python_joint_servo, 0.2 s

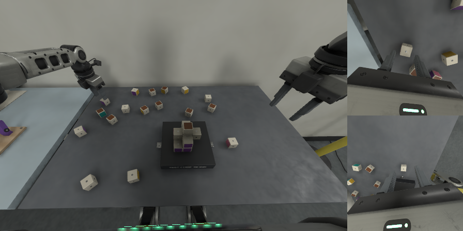R joints 123 78 -107 122 104 -99 -66, 338 -325 1011, 0 0 -100, -94 -35 0, 51. L joints 91 34 -111 43 104 -73 -21, 605 363 862, 8 2 -100, -47 -88 -6, 50. Torso joints 375. Base. Head -2 49. Camera 118 -2 1245, 66 -2 -75, -3 -100 0
right.servo_j([2.150, 1.356, -1.869, 2.131, 1.811, -1.733, -1.153])
right.gripper.move(0.051)
left.servo_j([1.596, 0.598, -1.932, 0.757, 1.809, -1.277, -0.360])
left.gripper.move(0.050)
torso.move(0.375)
base.move(0.000, 0.000, 0.000)
head.move(-0.031, 0.850)

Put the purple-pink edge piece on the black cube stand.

left.servo_j([1.550, 0.579, -1.920, 0.722, 1.804, -1.247, -0.374])
base.move(0.000, 0.000, -0.001)
